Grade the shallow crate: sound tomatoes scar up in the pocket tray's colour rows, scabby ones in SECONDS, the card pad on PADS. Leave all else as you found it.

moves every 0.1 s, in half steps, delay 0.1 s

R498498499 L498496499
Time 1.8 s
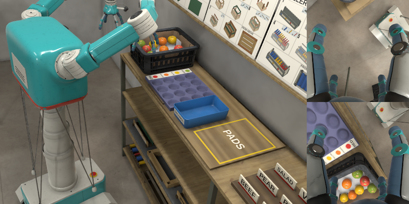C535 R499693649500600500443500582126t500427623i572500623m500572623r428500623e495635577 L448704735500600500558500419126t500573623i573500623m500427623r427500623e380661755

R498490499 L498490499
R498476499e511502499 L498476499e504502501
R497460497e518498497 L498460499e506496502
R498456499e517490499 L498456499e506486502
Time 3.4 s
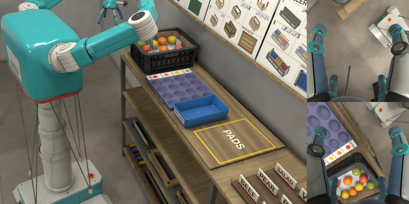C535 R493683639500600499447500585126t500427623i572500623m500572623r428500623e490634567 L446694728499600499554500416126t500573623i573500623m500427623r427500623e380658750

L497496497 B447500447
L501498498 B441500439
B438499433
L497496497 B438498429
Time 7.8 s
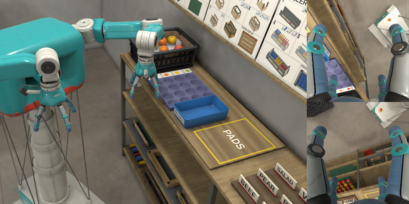C535 R426683482499600500569500572126t500427623i572500623m500572623r428500623e355634469 L501694550499600501431500427126t500573623i573500623m500427623r427500623e507658619

L498496506
hold
hold
hold
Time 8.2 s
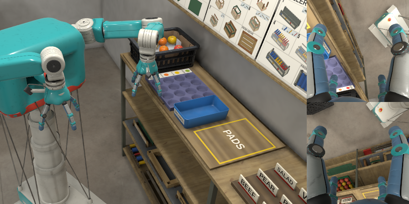C535 R429682485500600500567500575126t500427623i572500623m500572623r428500623e360634468 L501694555499600500434500425126t500573623i573500623m500427623r427500623e505658624

hold
R499496504
hold
hold
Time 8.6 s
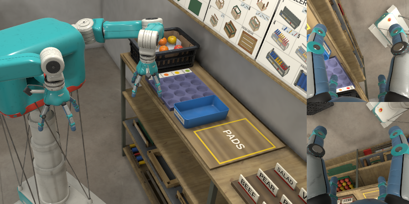C535 R428683484499600500567500574126t500427623i572500623m500572623r428500623e359634468 L501694554499600500434500425126t500573623i573500623m500427623r427500623e506658623

hold
hold
B502500503
B510500514
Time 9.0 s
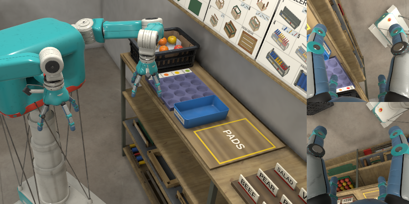C535 R430682485500600500566500575126t500427623i572500623m500572623r428500623e361634467 L502693555500600500435500424126t500573623i573500623m500427623r427500623e506658624

B518501524
B526501543
R500500500 L502498501 B535503570
R506496508 B541506579
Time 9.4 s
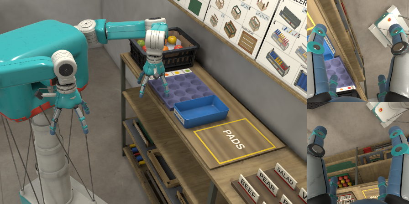C535 R453682482500600500557500582126t500427623i572500623m500572623r428500623e381634458 L516693561500600500444500417126t500573623i573500623m500427623r427500623e511658628

R507498504 L505500504 B546509579
B550511572
B550513559
B546515543
